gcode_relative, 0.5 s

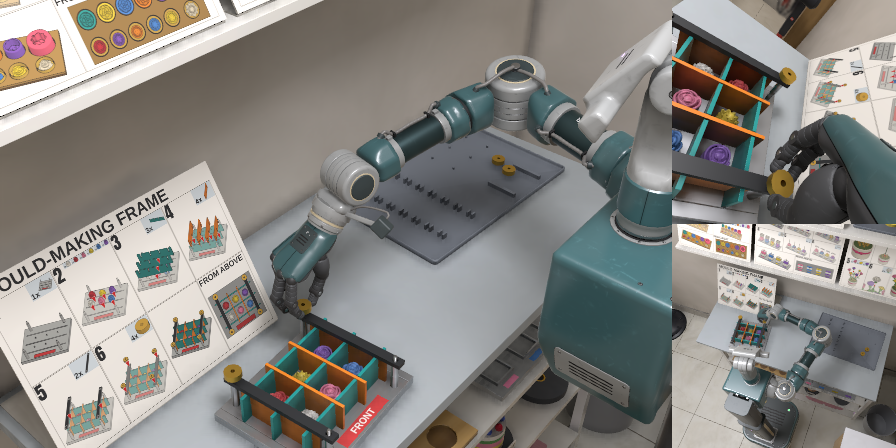R 492 152 94, 0 0 -100, 18 98 0, 17, tips 13 30 123, 24 62 125, 3 63 125, -10 43 56, -22 42 51. Base. Camera -220 868 1034, 53 -59 -61, -75 -66 -1

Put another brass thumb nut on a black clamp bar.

G91 G1 X0.1 Y1.1 Z-0.2 A0.0 B0.0 C-40.1 S2.2
M100 (index) -0.8 -1.1 -0.4
M100 (middle) 0.0 -1.0 -0.6
